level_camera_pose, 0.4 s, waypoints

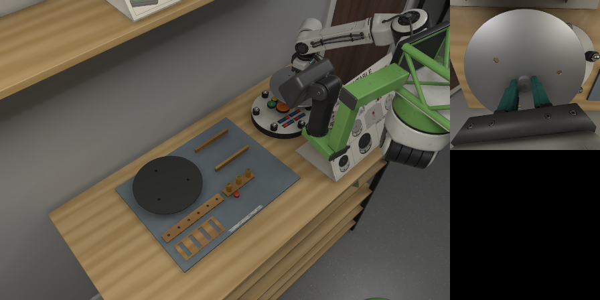R 283 988 1152, 0 100 1, -60 1 -80, 29. Base. Camera 1120, -1 77 63, 100 1 0
R571747538500600501440501420029 B500500500

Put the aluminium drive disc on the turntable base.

R555749525500600500438500421000
